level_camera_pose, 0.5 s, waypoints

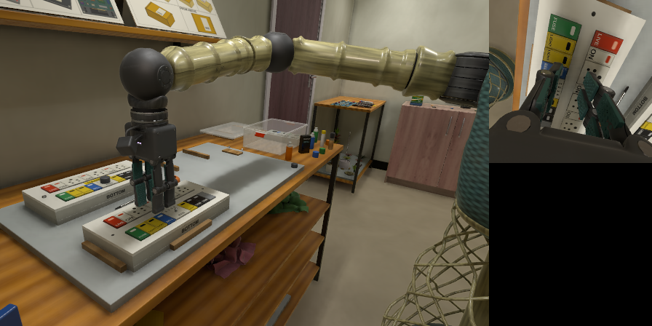R -163 266 518, 0 100 0, -85 0 53, 36. Base. Camera 1138, 2 34 94, 100 -5 0
R459567380500600500415500553036 B500500500

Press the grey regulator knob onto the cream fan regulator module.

R491566418501600500416501553036
